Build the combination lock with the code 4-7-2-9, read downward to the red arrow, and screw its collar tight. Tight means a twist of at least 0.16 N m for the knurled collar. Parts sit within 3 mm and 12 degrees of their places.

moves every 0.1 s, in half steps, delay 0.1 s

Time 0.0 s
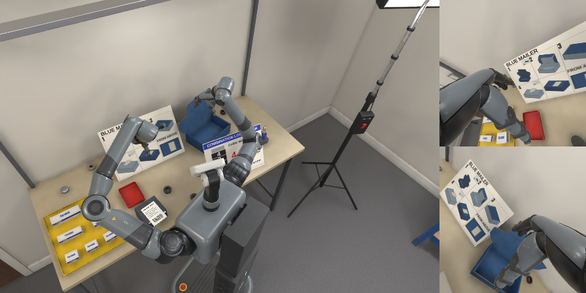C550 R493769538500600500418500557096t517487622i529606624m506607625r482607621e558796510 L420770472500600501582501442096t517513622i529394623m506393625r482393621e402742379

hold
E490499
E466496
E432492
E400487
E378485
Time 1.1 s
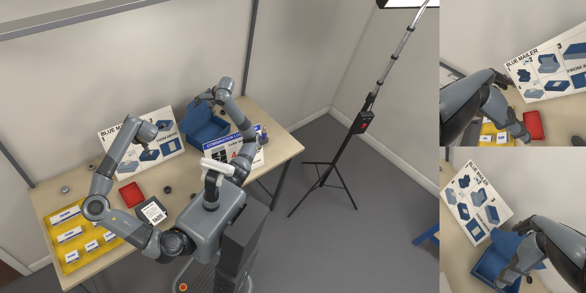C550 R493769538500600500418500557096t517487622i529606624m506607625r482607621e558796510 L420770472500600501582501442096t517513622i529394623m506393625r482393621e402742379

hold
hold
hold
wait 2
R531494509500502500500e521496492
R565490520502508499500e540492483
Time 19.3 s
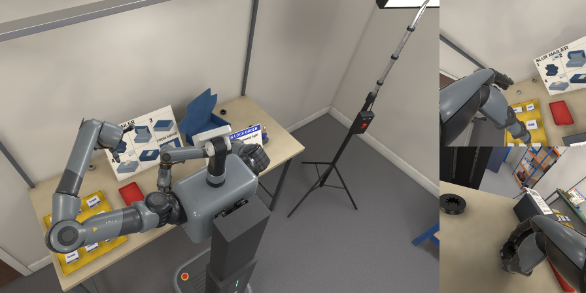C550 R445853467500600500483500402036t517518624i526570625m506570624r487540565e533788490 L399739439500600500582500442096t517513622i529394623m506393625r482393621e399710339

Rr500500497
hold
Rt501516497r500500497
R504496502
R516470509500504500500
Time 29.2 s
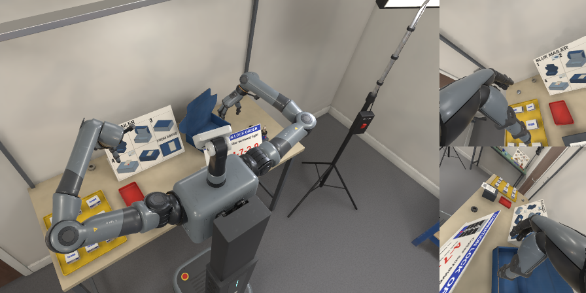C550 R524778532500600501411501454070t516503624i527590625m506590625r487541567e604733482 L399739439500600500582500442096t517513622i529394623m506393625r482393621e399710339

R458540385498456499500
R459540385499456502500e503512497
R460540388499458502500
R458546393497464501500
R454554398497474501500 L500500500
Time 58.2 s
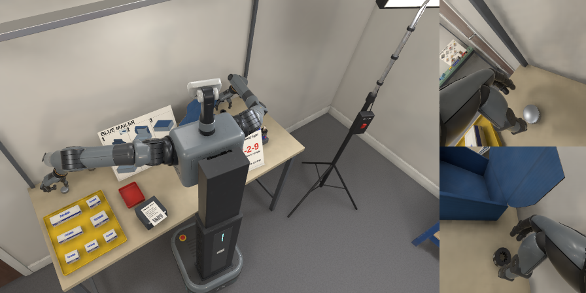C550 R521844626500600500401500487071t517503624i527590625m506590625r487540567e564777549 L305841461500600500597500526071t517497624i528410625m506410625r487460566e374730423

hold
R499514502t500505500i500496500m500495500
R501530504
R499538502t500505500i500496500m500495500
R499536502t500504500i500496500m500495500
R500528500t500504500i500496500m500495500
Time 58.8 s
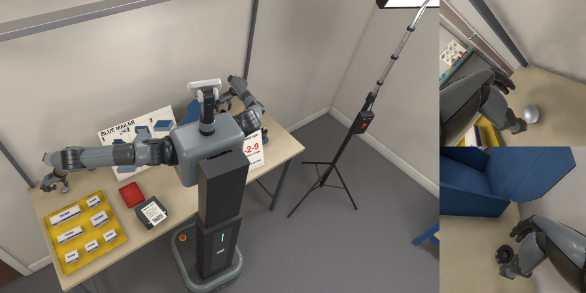C550 R521850626499600500401499487061t517508624i527586625m506585625r487540567e559777550 L305841461500600500597500525071t517497624i528410625m506410625r487460566e374730423

R502518501t500504500i500496500m500495500
R500510500t500504500i500496500m500495500
Rt500504500i500496500m500494500
Rt500504500i500495500m500494500
Rt500504500i500495500m500494500
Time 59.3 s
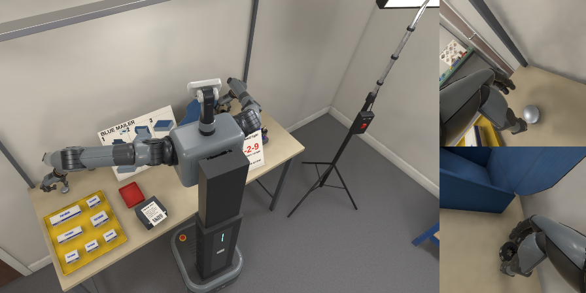C550 R521853626500600500401500487048t517513624i527580625m506577625r487540567e556777551 L305841461500600500597500525071t517497624i528410625m506410625r487460566e374730423

Rt500504500i499495500m500494500
Rt500504500i499494500m500494500
Rt500504500i499494500m500494500
Rt500499500i499494500m500499500
Rt500501500i500498500m500498500
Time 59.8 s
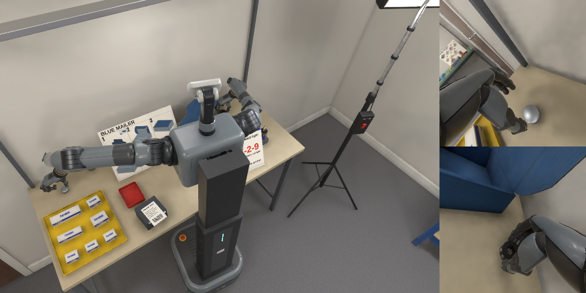C550 R521853626500600500401500487038t517516624i526572625m506570625r487540567e556777551 L305841461500600500597500525071t517497624i528410625m506410625r487460566e374730423

Rt500509499i500497499m500496498r500500499
Rt501517497i500494498m500493497r500500497
Rt501521496i499491498m500490497
R502496499m500491497r500500497
R518476495500502500500t502520496i499490498m500490497r500500497
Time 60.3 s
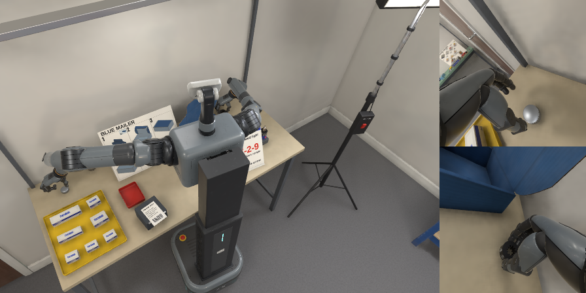C550 R521853626500600500401500487036t517518623i526571625m506569625r487540564e557777551 L305841461500600500597500525071t517497624i528410625m506410625r487460566e374730423

R538456492500504500500r500500497
R569458499500508500500r500500497
R594472506500512500500
R606486501500514500500r500501497
R606496486500514500500
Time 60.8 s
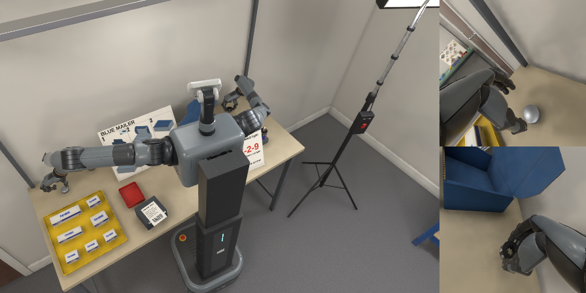C550 R538845627500600500400500494035t517518623i526571625m506569625r487540560e572776546 L305841461500600500597500525071t517497624i528410625m506410625r487460566e374730423

R593500458500514500500
R578500430500514500500r500501498e599504420
R560500421500512500500
R545500428500510500500
R530508446499508502500
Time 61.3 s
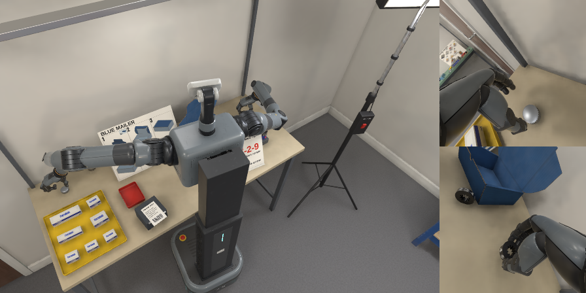C550 R559845612500600501400500506035t517518623i526571625m506569625r487542557e594776527 L305841461500600500597500525071t517497624i528410625m506410625r487460566e374730423

R518516466
R509526484
R504534495498500499500
R502530501
R500520500
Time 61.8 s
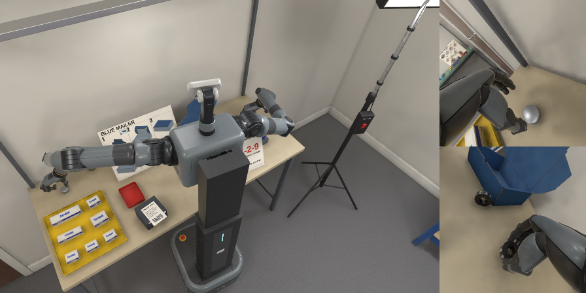C550 R563851606500600500400500509035t517518623i526571625m506569625r487542556e596779523 L305841461500600500597500525071t517497624i528410625m506410625r487460566e374730423

R500512500
R500508500
R500504500
hold
hold
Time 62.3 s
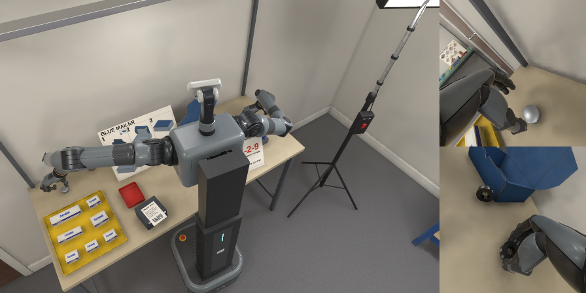C550 R563854606500600500400500509035t517518623i526571625m506569625r487542556e595779524 L305841461500600500597500525071t517497624i528410625m506410625r487460566e374730423

Rt501510499i500495499m500495499
Rt500501500i500499500m500499500
Rt500499500i500501500m500501500
Rt500499500i500502500m500502500
Rt500499500i500503500m500503500
Rt500498500i500503500m500503500
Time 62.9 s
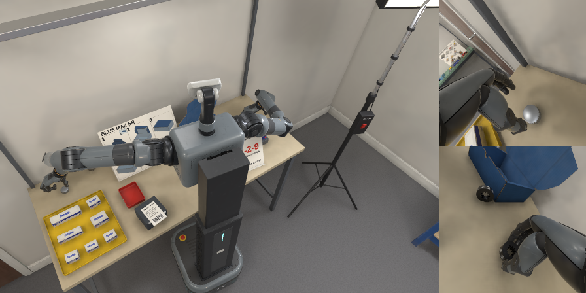C550 R563854606500600500400500509040t516516624i526572625m506571625r487542556e595779524 L305841461500600500597500525071t517497624i528410625m506410625r487460566e374730423

Rt500492500i501511500m500513500r500499504
Rt500488500i502518499m500520499r500499505
Rt500488500i502522499m500524498r500499505
Rt500494500i501511500m500519498r500499506
Ri500501500m500504500r500499505
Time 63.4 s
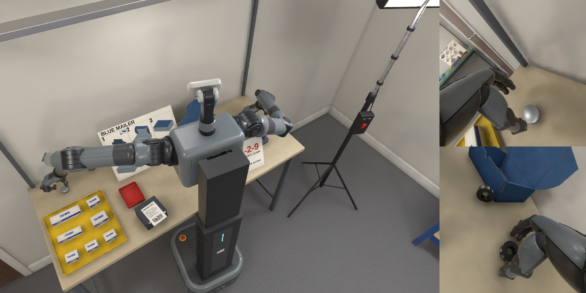C550 R563854606500600500400500509076t516503624i528594624m506596623r487541562e595779523 L305841461500600500597500525071t517497624i528410625m506410625r487460566e374730423

Rm500495501r500500504
Rr500500502
Rm500495501
R500494500500484500500
R501484498500456500500
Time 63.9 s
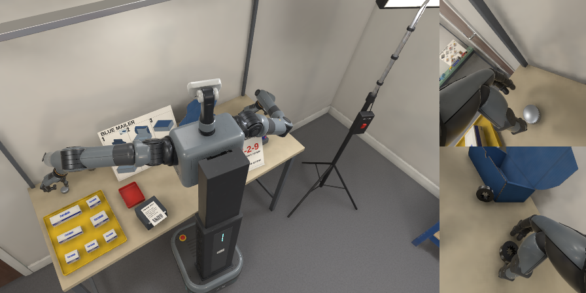C550 R563853606500600500400500505071t516503624i528591624m506591625r487540566e594779524 L305841461500600500597500525071t517497624i528410625m506410625r487460566e374730423

R501478498500432500500
R501478498501420498500
R501476498499416498500
R501476498498414499500
R501476498498414499500
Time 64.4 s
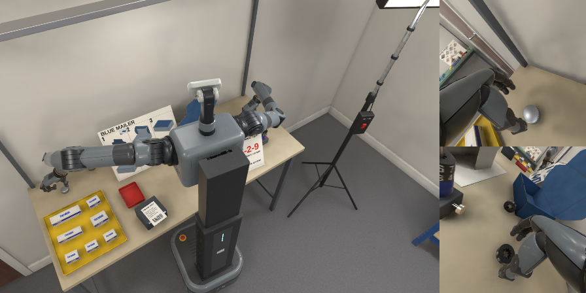C550 R563847605499600501421500438071t516503624i528591624m506590625r487540566e583775539 L305841461500600500597500525071t517497624i528410625m506410625r487460566e374730423

R501478498499414498500
R501482498499432498500
R501490498498466499500
hold
hold
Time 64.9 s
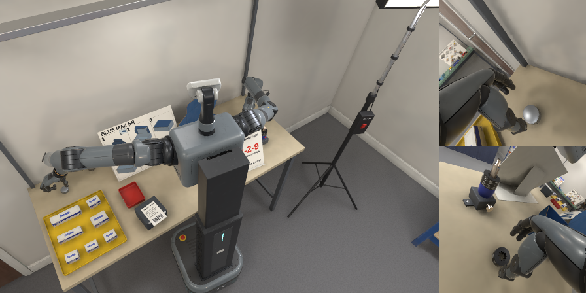C550 R563844605500600500457500410071t516503624i528591624m506590625r487540566e577773545 L305842461500600500597500525071t517497624i528410625m506410625r487460566e374730423

hold
R499516502t500504500i499494501m500495500
R499530502
R498536501i499495500m500495500
R499536502t500503500i500497500m500495500
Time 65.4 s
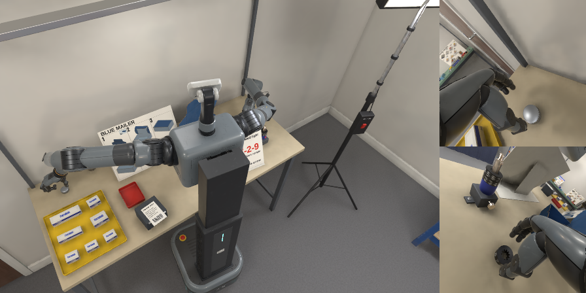C550 R563849605500600499457499410063t516506624i527585625m506585625r487540566e573774547 L305841461500600500597500525071t517497624i528410625m506410625r487460566e374730423

R500528500t500503500i500497500m500495500
R500520500t500503500i500496500m500495500
Rt500503500i500496500m500494500
R500502500t500504500i500496500m500494500
Rt500504500i500495500m500494500
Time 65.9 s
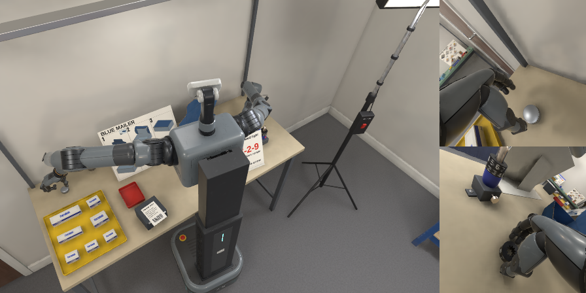C550 R563854605500600500457500410052t517511624i527580625m506577625r487540566e570775548 L305841461500600500597500525071t517497624i528410625m506410625r487460566e374730423

Rt500504500i500495500m500494500
Rt500504500i499494500m500494500
Rt500504500i499494500m500494500
Rt500505500i499494500m500494500
Rt500501500i499494500m500497500
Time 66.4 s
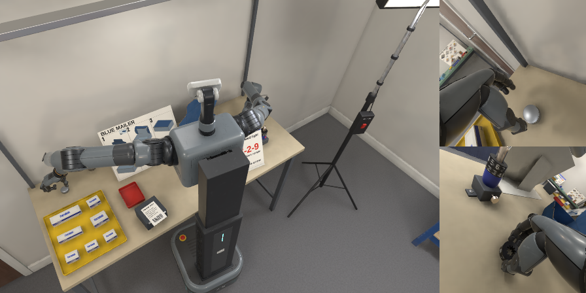C550 R563853605500600500457500410039t517515624i526571625m506569625r487540566e570775548 L305841461500600500597500525071t517497624i528410625m506410625r487460566e374730423

Ri499493500m500499500
Rt500505499i500497499m500497498
Rt501514498i500496498m500494497r500500498
Rt502520497i500494498m500492497r500500497
R501496498502502501500i499493498
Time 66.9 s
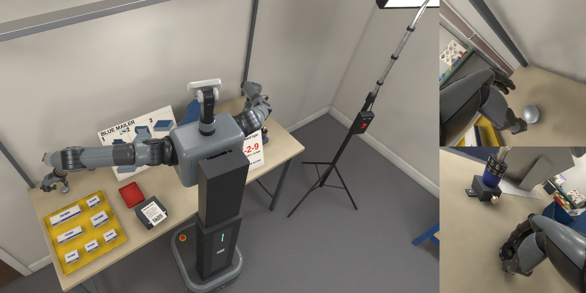C550 R563854605500600500457500410036t517516624i526569625m506568624r487540565e570775548 L305841461500600500597500525071t517497624i528410625m506410625r487460566e374730423

R504470493502510501500i499491498m500491498r500500497
R509440484500522500500t501518497m500491497r500500497e575484463
R514414473500548500500t501519497i499490498m500490497
R517398468500570500500t502520496r500500497
R519390464499580502500t502520496
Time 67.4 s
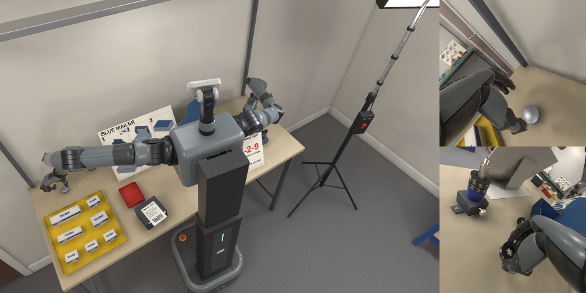C550 R566837600501600501430501428035t516517624i526569625m506567625r487540561e591770536 L305841462500600500597500525071t517497624i528410625m506410625r487460566e374730423

R520392458499582504500r500501497
R520408450499578504500e585458391
R523422442499572502500e560492382
R531444428499572502500r500501499e541524362
R542466410499578502500e528528340
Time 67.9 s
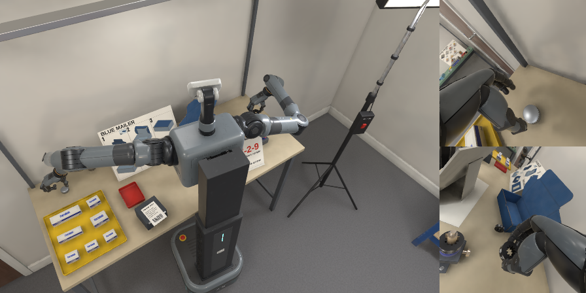C550 R572814586501600501400501490035t516517624i526569625m506568625r487541558e611765505 L305841461500600500597500526071t517497624i528410625m506410625r487460566e374730423

R547484405499576502500e515518336
R543494413499570502500r500501499
R534504431499552502500
R524512453498532499500
R513512475498514499500
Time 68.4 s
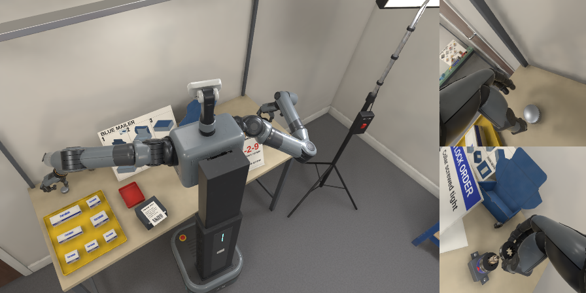C550 R582813566500600501410500543035t516517624i526569625m506568625r486543556e611768470 L305841461500600500597500525071t517497624i528410625m506410625r487460566e374730423

hold
hold
hold
R501502498
R501514498
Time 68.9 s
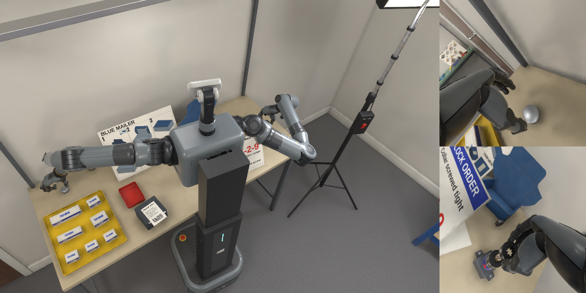C550 R583814565500600500411500545035t516517624i526569625m506568625r486543556e611768469 L305841461500600500597500525071t517497624i528410625m506410625r487460566e374730423

R500526500
R500528500
R500524500
R500518500
R500512500
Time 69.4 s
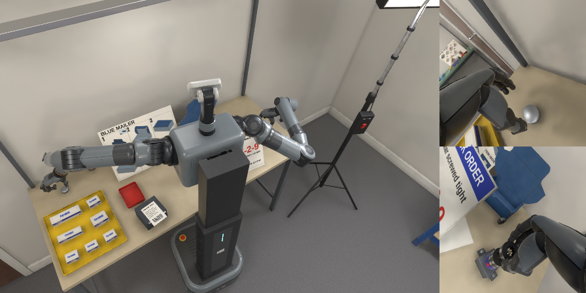C550 R583820565500600500411500545035t516517624i526569625m506568625r486543556e610770469 L305841461500600500597500525071t517497624i528410625m506410625r487460566e374730423

R501510498
R500508500
R500506500
hold
hold
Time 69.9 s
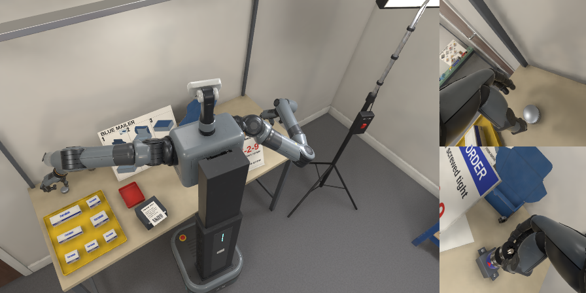C550 R583822565500600500411500545035t516517624i526569625m506568625r486543556e610771469 L305841461500600500597500525071t517497624i528410625m506410625r487460566e374730423

hold
R500508500
R500518500
R500524500
R500522500
R500518500
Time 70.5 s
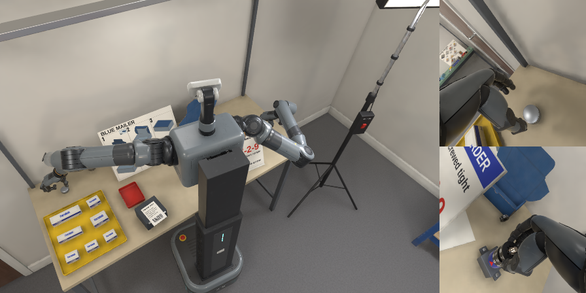C550 R583827565500600500411500545035t516517624i526569625m506568625r486543556e609772469 L305841461500600500597500525071t517497624i528410625m506410625r487460566e374730423

R500512500
R500506500
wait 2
Rt502515498i499492499m500493498
Rt500505499i500497499m500498499
Rt500499500i500501500m500501500
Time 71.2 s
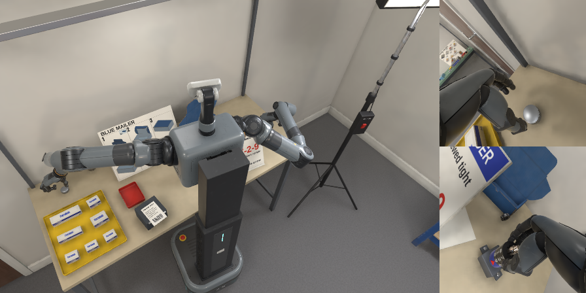C550 R583828565500600500411500545036t516516624i526569625m506568625r486543556e609772469 L305841461500600500597500525071t517497624i528410625m506410625r487460566e374730423

Rt500499500i500502500m500501500
Rt500499500i500502500m500502500
Rt500498500i500503500m500503500
Rt500495500i501507500m500508500r500499502
R500500500t500491500i501512500m500514500r500499505
Rt500487500i501515500m500517500r500497506
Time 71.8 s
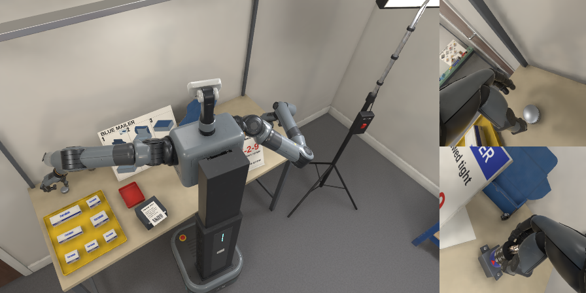C550 R583828565500600500411500545047t516512624i526576625m506574625r487542557e609772469 L305841461500600500597500525071t517497624i528410625m506410625r487460566e374730423

Rt500490500i501513500m500514500r500498506
Rt501496500r500499505
Rt501501500r500500504
R500496500
R500470500t500501500
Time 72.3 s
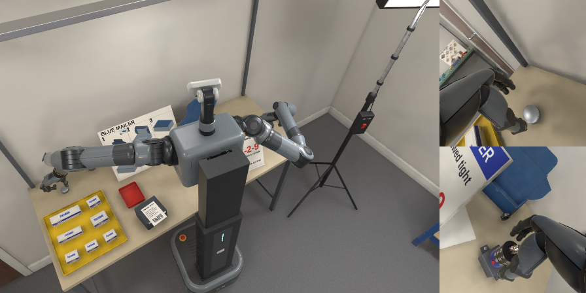C550 R583828565500600500411500545072t517502624i528590625m506591625r487540566e609772469 L305841461500600500597500525071t517497624i528410625m506410625r487460566e374730423

R496442499500494500500e512478503
R482430499500470500500
R463434498500442500500
R440454500498424499500
R419478500498414499500
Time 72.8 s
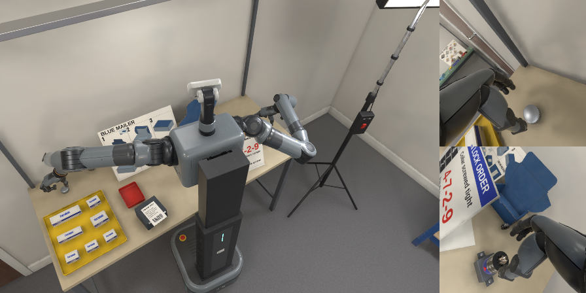C550 R577814564500600501402500518071t517503624i528590625m506591625r487540566e613767478 L305841461500600500597500525071t517497624i528410625m506410625r487460566e374730423

R411494498498410499500
R409500497498410499500
R410506495500410500500
R412514496499412502500
R416528495499412502500
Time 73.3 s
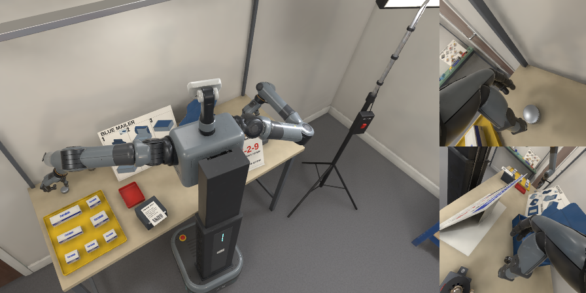C550 R553813563500600501421501439071t517503624i528590625m506591625r487540566e611763507 L305841461500600500597500526071t517497624i528410625m506410625r487460566e374730423

R422540497500412500500
R432550497500416500500e449502600
R444556499500424500500e451498586
R461550497500446500500e459508557
R472538496500468500500e472512532
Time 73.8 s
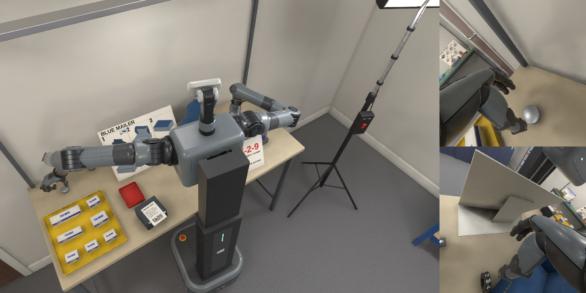C550 R535826562500600500485500401071t517503624i528590625m506591625r487540566e599764530 L305842461500600500597500525071t517497624i528410625m506410625r487460566e374730423

R485520496e485506515
Re497500503
hold
hold
R502528501
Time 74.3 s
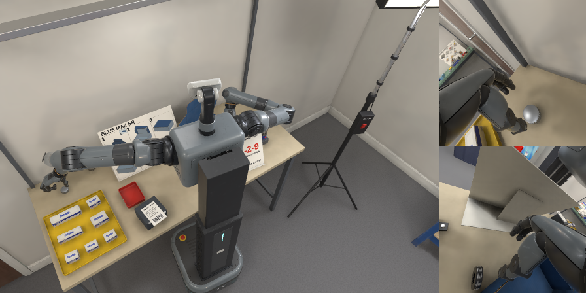C550 R533829561500600500494500400071t517503624i528590625m506591625r487540566e597765532 L305841461500600500597500525071t517497624i528410625m506410625r487460566e374730423

R504556501
R502568499
R502562501
R501550498
R501534498
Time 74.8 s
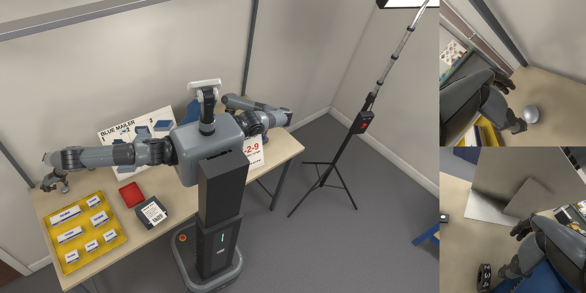C550 R533843562500600500494500400071t517503624i528590625m506591625r487540566e594772531 L305841461500600500597500525071t517497624i528410625m506410625r487460566e374730423

R510518503
R517506507
R520500510
R521498508
R519498507
